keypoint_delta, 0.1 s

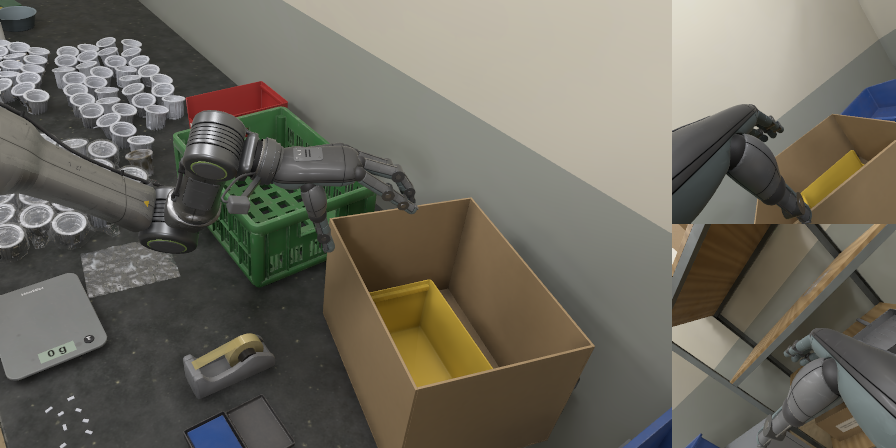R -93 718 -185, 97 9 24, 25 -4 -97, 114, tips 18 -13 147, 25 124 148, 5 125 149, -15 125 145, -33 123 122. L 80 539 687, 56 83 3, -83 56 -8, 114, tips 18 13 147, 25 -124 148, 5 -124 149, -15 -125 145, -33 -122 123. Camera 875, 4 62 78, 100 -6 0

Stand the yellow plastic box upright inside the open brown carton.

R500500500 L496501500505497501497501499t500500500i500500500m500500500r500501500l500499500
